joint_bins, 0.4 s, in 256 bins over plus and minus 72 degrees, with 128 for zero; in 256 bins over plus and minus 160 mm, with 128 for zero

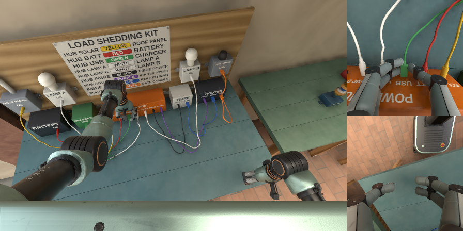R joints -31 31 119 26 -84 -76, 261 -339 77, 0 0 -100, 0 100 0, 36, tips 0 -27 130, 12 26 130, -12 26 130. L joints 34 0 46 0 -79 -76, 578 235 46, 0 0 -100, -24 97 0, 10, tips 0 13 144, 12 -12 145, -12 -16 146. Torso joints 910. Base. Head 0 58. Camera 121 -1 817, 52 0 -85, 0 -100 0

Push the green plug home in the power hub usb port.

128 128 128 128 128 128 73 128 128 128 128 128 128 128 128 128 118 127 153 127 114 128 64 128 135 130 128 122 129 128 122 130 128 128 128 128 128 128
